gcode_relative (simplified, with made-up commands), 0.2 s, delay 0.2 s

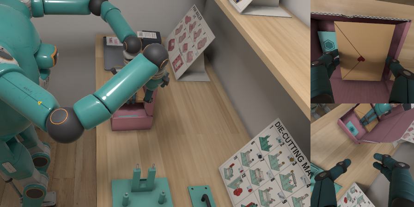R 530 -245 1100, 20 47 -86, 54 68 50, 53, tips 0 -36 145, 12 35 147, -12 34 146. L 483 7 903, 1 -2 -100, -3 100 -2, 106, tips 0 63 146, 12 -60 147, -12 -60 147. Base. Camera 292 -1074 1723, 22 75 -62, 97 -18 13

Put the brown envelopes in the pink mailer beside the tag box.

T1 G91 G1 X0.0 Y0.0 Z0.0 A0.0 B0.0 C0.0 S53.7
T2 G91 G1 X0.8 Y-1.0 Z-20.0 A0.0 B0.0 C0.0 S91.3
